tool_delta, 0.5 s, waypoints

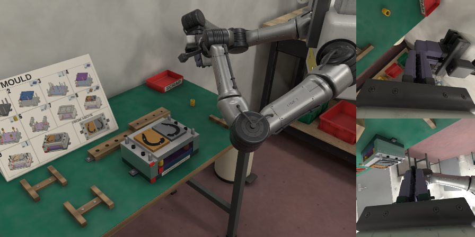R 90 537 1184, 15 71 -69, 98 0 22, 6. L 97 513 1148, -15 71 68, -18 -70 69, 6. Base. Camera 754, 0 56 83, 100 -1 0

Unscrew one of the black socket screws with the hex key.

R500500497500500500523 L500500500500500500494 B500500500
